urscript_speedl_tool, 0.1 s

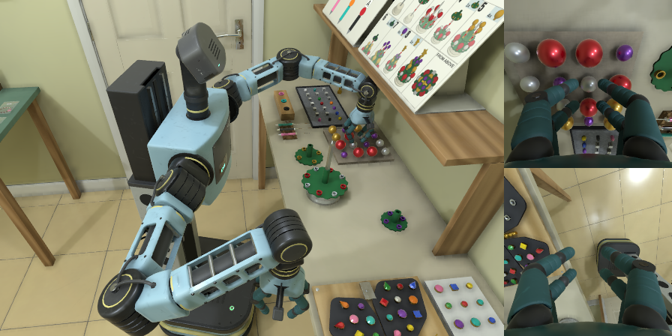R 54 662 338, 0 100 0, -99 0 16, 36, tips 19 -26 131, 19 26 131, -19 26 131, -19 -26 131. L 400 752 1052, -1 100 9, -100 0 -9, 26, tips 19 21 131, 19 -21 131, -19 -21 131, -19 21 131. Base. Camera 1601, 0 65 76, 100 0 0

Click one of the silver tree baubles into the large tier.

speedl(in_tool([0.000, 0.000, 0.000, 0.00, 0.00, 0.00]), a=5) # right
rq_move(173) # right
set_thumb([0.000, 0.000, 0.000]) # right
set_index([0.000, 0.000, 0.000]) # right
set_middle([0.000, 0.000, 0.000]) # right
set_ring([0.000, 0.000, 0.000]) # right
speedl(in_tool([0.003, 0.010, 0.085, 0.00, 0.00, 0.00]), a=5) # left
rq_move(197) # left
set_thumb([0.000, 0.000, 0.000]) # left
set_index([0.000, 0.000, 0.000]) # left
set_middle([0.000, 0.000, 0.000]) # left
set_ring([0.000, 0.000, 0.000]) # left
set_base([0.000, 0.000, 0.00])
